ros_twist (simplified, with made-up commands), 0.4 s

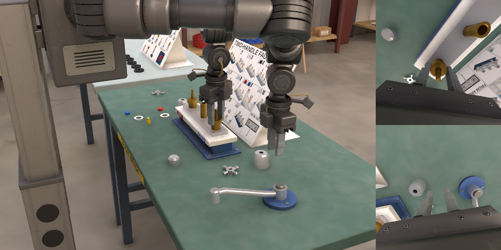R 514 -269 952, 0 0 -100, 1 -100 0, 29. L 433 -41 967, 0 0 -100, 89 45 0, 37. Base. Camera -69 -1150 1505, 31 85 -42, 94 -35 -2

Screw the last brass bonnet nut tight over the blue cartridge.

right_twist: {linear: {x: 0.000, y: 0.000, z: 0.000}, angular: {x: 0.00, y: 0.00, z: 0.00}}
right_gripper: {position: 0.029}
left_twist: {linear: {x: 0.000, y: 0.000, z: 0.000}, angular: {x: 0.00, y: 0.00, z: -2.25}}
left_gripper: {position: 0.000}
cmd_vel: {linear: {x: 0.000, y: 0.000}, angular: {z: 0.000}}
